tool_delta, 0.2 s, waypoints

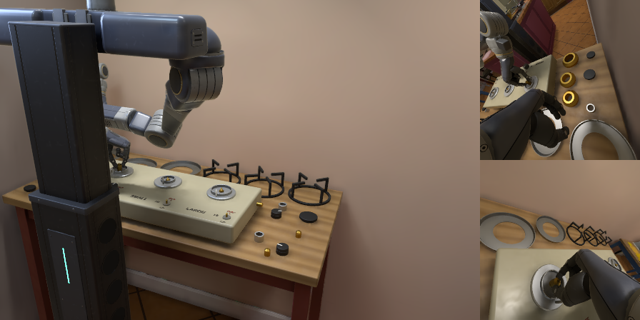R -415 526 1241, -1 100 0, 88 1 48, 4, tips 14 33 124, 16 59 125, 7 45 62, -10 43 56, -22 42 51. L -577 479 1482, -2 99 17, -16 -17 97, 21, tips 15 -29 124, 23 -65 125, 6 -65 126, -10 -40 66, -21 -39 60. Base. Camera 637, 1 37 93, 100 -3 0

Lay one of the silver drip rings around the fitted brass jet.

R502499500499499495499t500499500i500501500m500499501r500499501l500500500 L500500500500500500501t500500500i500500501m500500500r500500500l500500500 B500500500
